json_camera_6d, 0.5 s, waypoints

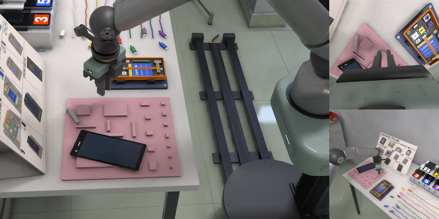R -160 -57 1229, -12 63 77, 57 -59 57, 15. Camera 918, 8 -69 -72
{"arm": {"position": [-0.160, -0.057, 1.229], "rotation": [-0.810, -0.510, 0.289, 0.573, -0.586, 0.572], "gripper": 0.015}}

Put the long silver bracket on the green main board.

{"arm": {"position": [-0.226, -0.009, 1.192], "rotation": [-0.580, -0.691, 0.432, 0.802, -0.389, 0.454], "gripper": 0.015}}
